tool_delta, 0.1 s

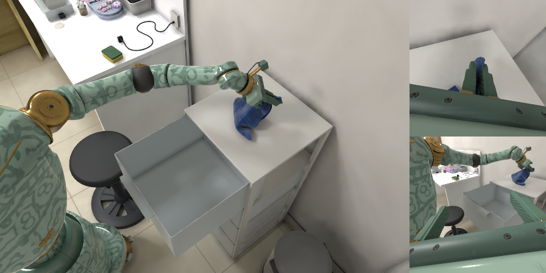R -231 681 139, 7 8 99, 97 -22 -5, 110. L 241 764 723, 81 58 4, 4 1 -100, 8. Camera 1738, 0 80 60, 100 0 0

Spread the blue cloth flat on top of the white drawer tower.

R500500500 L509500481500500500501
